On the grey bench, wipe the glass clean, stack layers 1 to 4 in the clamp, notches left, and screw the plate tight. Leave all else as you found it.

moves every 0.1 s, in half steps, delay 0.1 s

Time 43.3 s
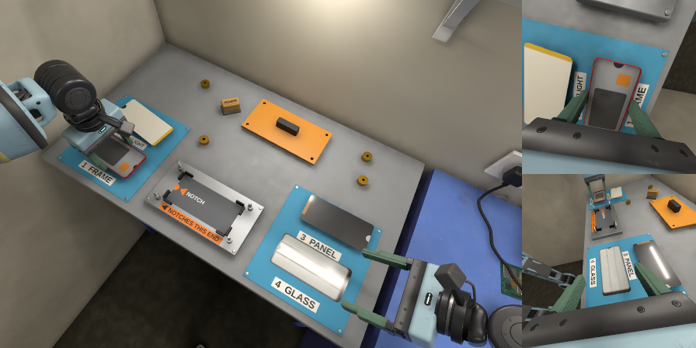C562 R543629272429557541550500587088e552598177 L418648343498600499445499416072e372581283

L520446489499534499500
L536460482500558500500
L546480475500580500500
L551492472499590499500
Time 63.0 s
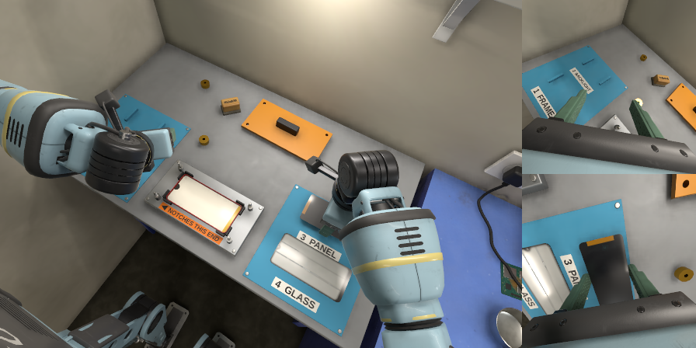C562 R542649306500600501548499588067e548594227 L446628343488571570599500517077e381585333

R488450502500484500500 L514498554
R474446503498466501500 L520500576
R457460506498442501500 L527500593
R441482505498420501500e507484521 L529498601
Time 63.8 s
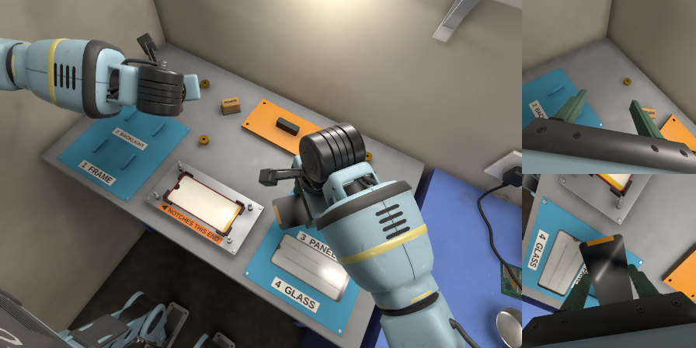C562 R522639308501600501458500591067e551589235 L456628380488571570598500518077e387576340

R432498506499408503500e492488534 L526500587
R430496507499408503500e490488535 L522498568
R430496507499408503500e488486539 L515498542
R430498507498408501500e484486541 L508500523
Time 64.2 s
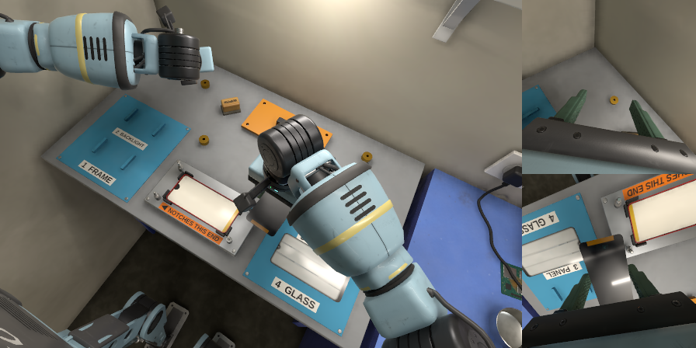C562 R507638309500600500410500543067e548586243 L460628395488571570598500518077e394573341

R431498509500408500500e482484542
R430496507499408503500 L501500502
R430496507499408503500
R430496507499408503500
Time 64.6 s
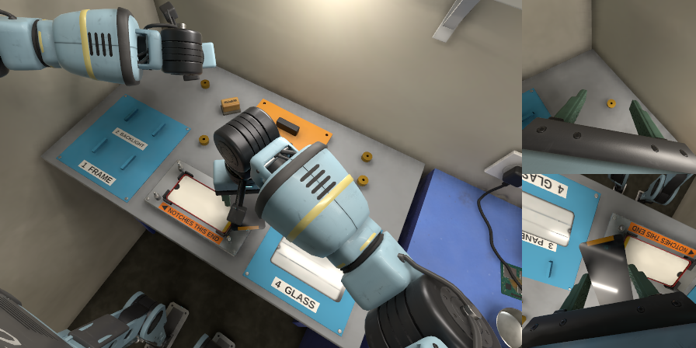C562 R490638310500600499406500467067e544583252 L461628396488571570598500517077e394573341

R431496509499408503500
R436498508501410502500
R446504505501426502500
R459510505501444502500e479488528
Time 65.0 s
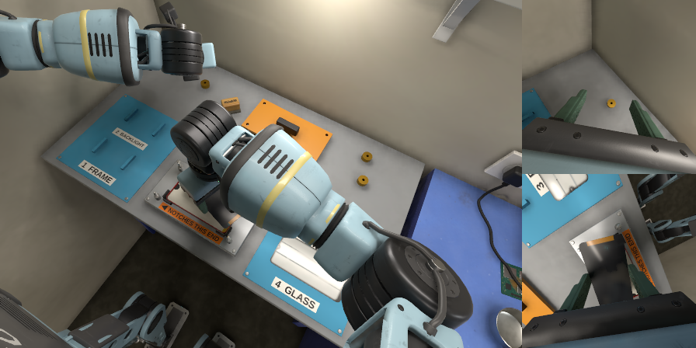C562 R478637312500600500437500422067e537580261 L460628396488571570598500517077e394573341

R478514501500470500500
R493514499500488500500
R500512500
hold
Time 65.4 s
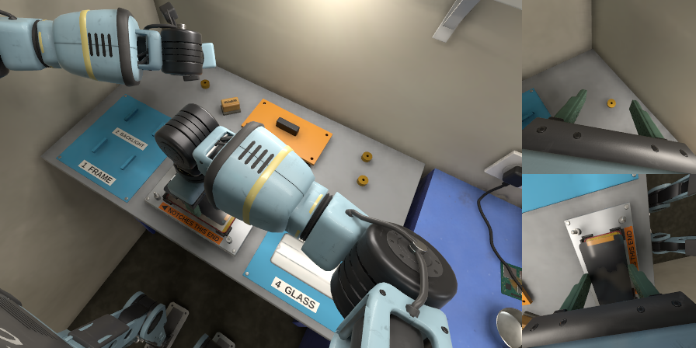C562 R475641312500600500449500414067e535579263 L461628396488571570598499517077e394573342

hold
R500500500
hold
R500502500
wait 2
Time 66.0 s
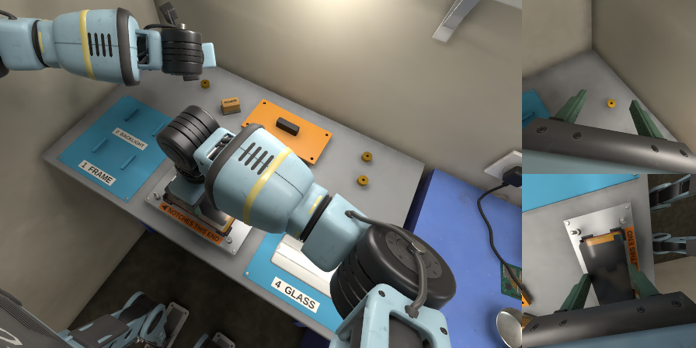C562 R475641312500600500449500414067e535579262 L461628396488571570598499517077e394573341

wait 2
R499510498500498500500
R500522496
R500528496500498500500
R502528499
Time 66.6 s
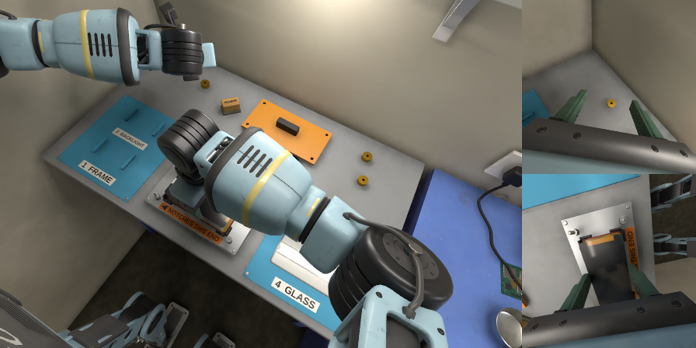C562 R475644311500600500450500413067e534581262 L461628396488571570598500517077e394573341

R500524500
R500518500502500499510
R500508500
R500502500500500500500
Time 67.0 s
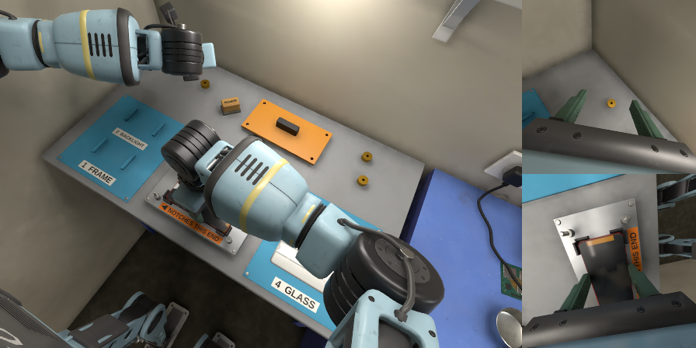C562 R475649311501600500450501413077e534582261 L461628396488571570598499517077e394573341

hold
hold
hold
R500484500
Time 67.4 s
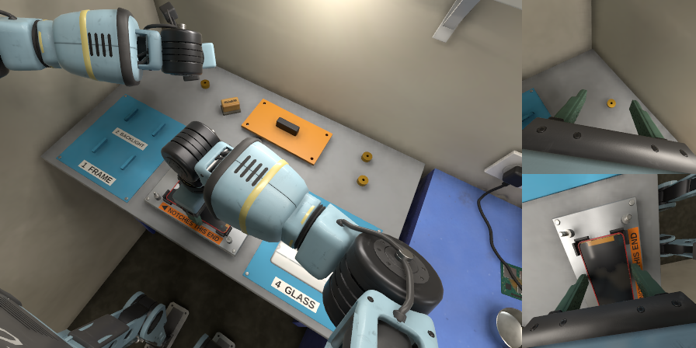C562 R475648311501600500450500413077e534582261 L461628396488571570598500517077e394573341

R503466498500500500517
R523456487
R545460475
R573474459
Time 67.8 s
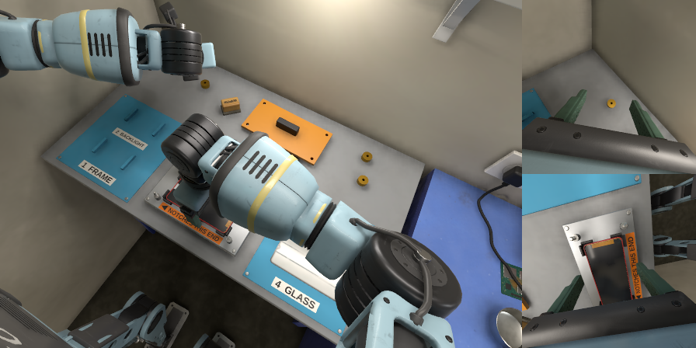C562 R480641309501600500450500413094e540580259 L460628396488571570598499517077e394573341

R593488445
R604496440e588478423
R605498439e582472417
R605498439e576470411
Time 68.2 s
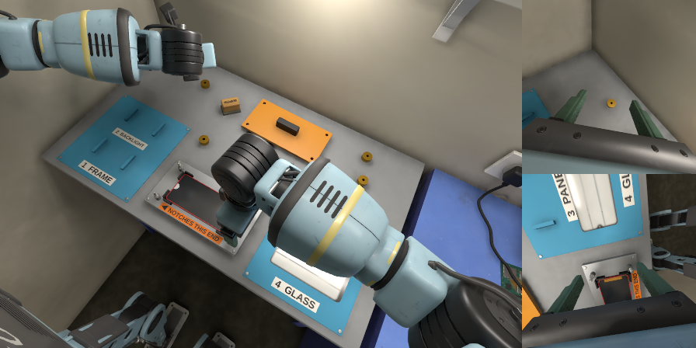C562 R501639297500600500450501413094e558575243 L461628396488571570598499517077e394573341

R605498439e567468407
R605498439500498500500e559464405
R600498442
R581504452
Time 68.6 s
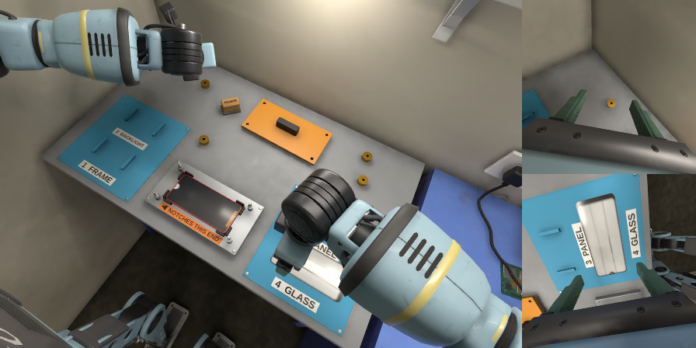C562 R524639283500600500451501413094e571568223 L461628396488571570598499517077e394573341

R558510468
R531516482
R512516493
R503512498
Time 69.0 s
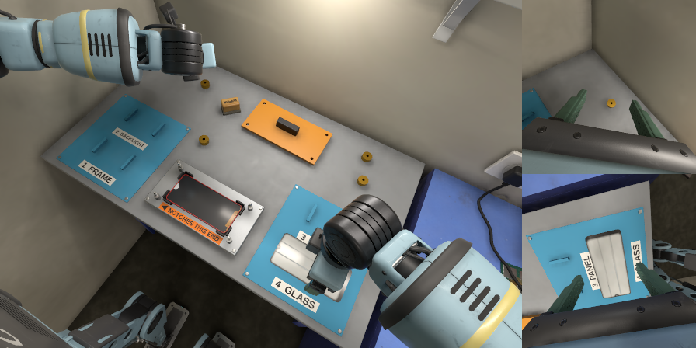C562 R532641279500600500451500413094e573566215 L461628396488571570598500517077e394573341

R500506500
R498504501
hold
hold
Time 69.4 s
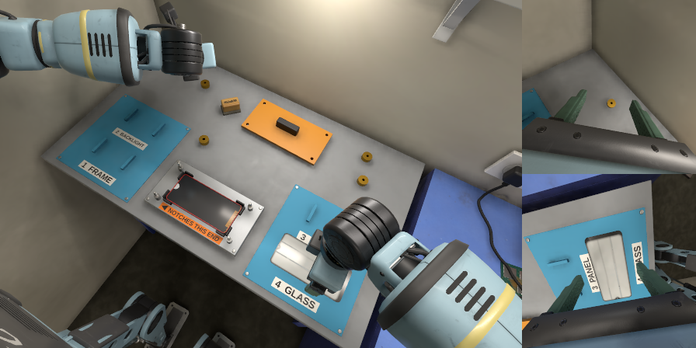C562 R532642279501600500451500413094e573566216 L461628396488571570598500517077e394573341

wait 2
R502512499500502500490
R501526497501502502500
R501534497
R502534499
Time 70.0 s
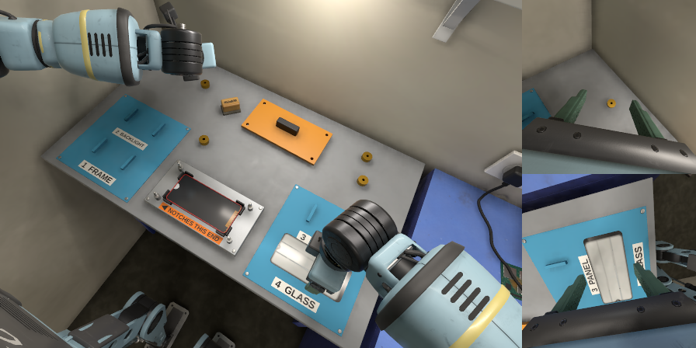C562 R532646278500600500450500413084e572568215 L461628396488571570598500517077e394573341

R500528500502502499500
R500520500
R500510500
hold
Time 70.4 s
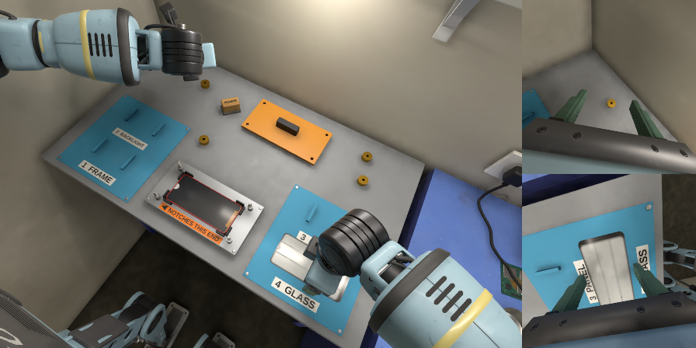C562 R532652279500600501450501414084e571570215 L461628396488571570598499517077e394573341

hold
R500500500500500500482
hold
hold
